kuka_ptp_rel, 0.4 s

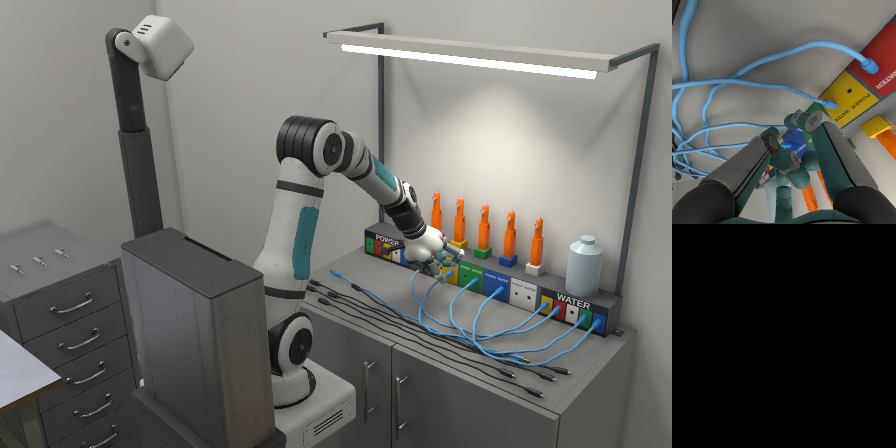R joints -13 17 111 -31 32 59, 638 66 81, 44 -18 -88, 81 -34 47, 39, tips 0 28 100, 14 -4 146, 16 22 108, -16 22 108, -14 -4 146. Torso joints 528. Base. Camera -586 -856 875, 63 67 -39, 72 -70 -3

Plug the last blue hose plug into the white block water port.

PTP_REL {A1 6.58, A2 -0.96, A3 2.76, A4 -6.63, A5 6.69, A6 22.00}
GRIP(38.9)
